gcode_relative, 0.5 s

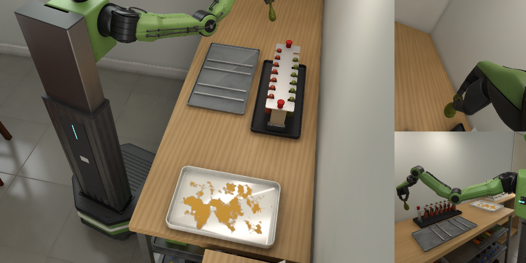R 658 -516 275, 2 -18 -98, 81 -57 12, 5, tips 15 34 124, 15 62 125, 7 45 63, -10 43 55. Base. Camera -916 -1000 1200, 59 32 -74, 47 -88 -1

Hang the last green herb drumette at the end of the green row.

G91 G1 X-46.9 Y-116.2 Z1.9 A9.9 B-7.0 C-25.1 S0.0
M100 (thumb) 0.4 1.1 -0.5
M100 (index) 0.5 -2.3 -0.5
